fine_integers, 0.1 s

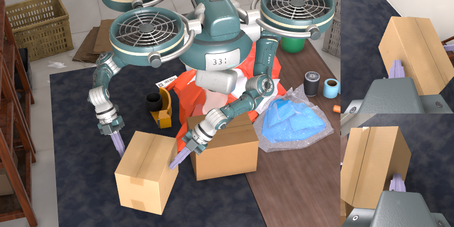R 252 -395 200, 48 20 -85, -31 -87 -38, 0. L 340 -236 196, 9 -70 -71, -65 -58 49, 0. Camera 1499 -409 1539, -72 11 -68, 21 98 -6
25180,-39469,20024,-26957,5844,-6389,0,33995,-23562,19581,22661,-7992,4502,0

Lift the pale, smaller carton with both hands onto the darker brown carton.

25385,-39251,22316,-26820,5727,-6458,1,33716,-24054,22067,22473,-7984,4453,0
